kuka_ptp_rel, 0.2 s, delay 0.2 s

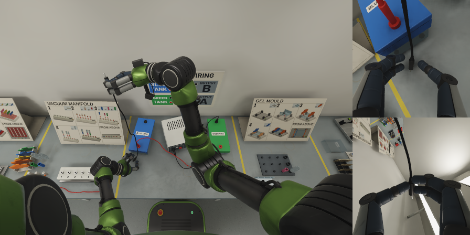R joints -31 26 122 26 -85 -94, 460 218 1461, -18 97 -19, -92 -9 39, 4, tips 0 -11 128, 12 9 130, -12 11 130. L joints 29 -14 89 35 -91 -4, 406 255 884, 62 -20 -76, -62 -72 -32, 27, tips 0 22 145, 12 -21 147, -12 -22 147. Torso joints 836. Base. Head 0 57. Camera 103 2 1828, 54 0 -84, 0 -100 0

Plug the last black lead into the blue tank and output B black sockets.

R: PTP_REL {A1 0.00, A2 0.02, A3 -0.06, A4 0.00, A5 0.02, A6 -0.01}
R: GRIP(0.0)
